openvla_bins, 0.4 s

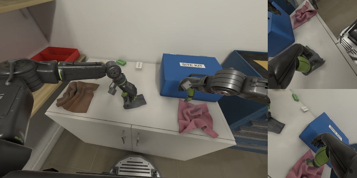R 252 29 512, 1 65 76, -6 -76 65, 54, tips 15 12 124, 21 81 125, 4 82 125, -13 82 122, -28 84 110. L -40 69 598, -24 63 74, -97 -19 -15, 3, tips 17 -42 122, 21 -61 126, 4 -59 125, -13 -56 122, -27 -56 109. Base. Head 3 49. Camera 573, 0 -66 -75

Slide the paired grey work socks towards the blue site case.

147 122 112 128 128 128 145 128 128 128 128 128 128 128 128 128 128 128 128 128 128 128 148 122 126 127 83 138 0 128 128 128 128 128 128 128 129 128 128 128 128 128 128 128 128 128 128 128 128
